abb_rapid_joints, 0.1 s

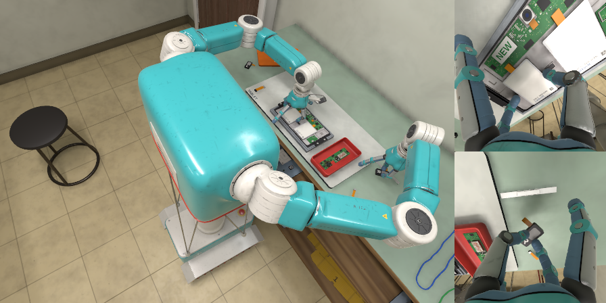R joints 69 58 -59 83 -96 93 -4, 534 -325 71, -1 -1 -100, -74 -67 1, 10, tips 0 -11 124, 77 0 121, 0 12 124, -80 0 120. L joints 79 29 -71 97 -99 91 -4, 419 49 42, 0 1 -100, 5 -100 -1, 56, tips 0 35 123, 96 0 109, 0 -34 123, -95 0 109. Torso joints 400. Base. Camera -171 -426 889, 27 44 -85, 88 -48 3
T_ROB_R: MoveAbsJ [68.9,57.5,-59.1,82.6,-96.2,92.5,-4.5], vmax, fine, tool0;
T_ROB_R: g_MoveTo 10.2;
T_ROB_R: Set_thumb [0.0,-11.2,123.6];
T_ROB_R: Set_index [77.0,0.0,121.0];
T_ROB_R: Set_middle [0.0,12.4,124.1];
T_ROB_R: Set_ring [-80.1,0.0,119.9];
T_ROB_L: MoveAbsJ [78.6,29.0,-71.2,97.5,-99.3,90.8,-4.3], vmax, fine, tool0;
T_ROB_L: g_MoveTo 55.8;
T_ROB_L: Set_thumb [0.0,34.9,123.0];
T_ROB_L: Set_index [96.0,0.0,108.8];
T_ROB_L: Set_middle [0.0,-34.3,122.7];
T_ROB_L: Set_ring [-95.2,0.0,109.1];
Set_torso [399.8];
Set_base [0.0,0.0,0.0];

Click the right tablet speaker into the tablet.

T_ROB_R: MoveAbsJ [70.0,54.5,-60.0,86.8,-96.6,93.1,-6.3], vmax, fine, tool0;
T_ROB_R: g_MoveTo 0.0;
T_ROB_R: Set_thumb [0.0,5.9,112.9];
T_ROB_R: Set_index [75.0,0.0,121.5];
T_ROB_R: Set_middle [0.0,-12.5,107.3];
T_ROB_R: Set_ring [-76.4,0.0,121.7];
T_ROB_L: MoveAbsJ [78.8,29.1,-71.0,97.7,-99.1,91.0,-4.2], vmax, fine, tool0;
T_ROB_L: g_MoveTo 56.4;
T_ROB_L: Set_thumb [0.0,34.9,124.0];
T_ROB_L: Set_index [96.8,0.0,108.4];
T_ROB_L: Set_middle [0.0,-34.5,122.8];
T_ROB_L: Set_ring [-96.3,0.0,108.1];
